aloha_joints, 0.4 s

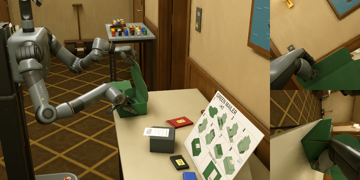R joints 8 27 -21 107 53 -52 -87, 587 -125 828, 70 6 -71, -9 100 -1, 4, tips 15 39 122, 25 59 123, 6 59 123, -14 59 121. L joints 35 22 -44 115 -15 -82 63, 607 20 1077, 54 -7 -84, -84 -9 -53, 0, tips 16 -39 123, 24 -53 125, 6 -53 124, -13 -52 122. Torso joints 663. Base. Camera 376 -1782 1605, 12 93 -36, 99 -14 -2
[0.617, 0.380, -0.761, 2.007, -0.270, -1.431, 1.103, 0.00, 0.016, -0.039, 0.123, 0.024, -0.053, 0.125, 0.006, -0.053, 0.124, -0.013, -0.052, 0.122, 0.139, 0.480, -0.364, 1.871, 0.925, -0.914, -1.525, 0.04, 0.015, 0.039, 0.122, 0.025, 0.059, 0.123, 0.006, 0.059, 0.123, -0.014, 0.059, 0.121, 0.663, 0.000, 0.000, 0.000]

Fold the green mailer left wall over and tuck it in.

[0.543, 0.438, -0.866, 1.901, -0.649, -1.191, 1.325, 0.00, 0.020, -0.064, 0.112, 0.023, -0.037, 0.118, 0.006, -0.049, 0.122, -0.012, -0.045, 0.119, 0.134, 0.475, -0.365, 1.839, 0.943, -0.874, -1.576, 0.00, 0.021, 0.065, 0.109, 0.024, 0.044, 0.117, 0.006, 0.053, 0.120, -0.014, 0.055, 0.119, 0.662, 0.000, 0.000, 0.000]
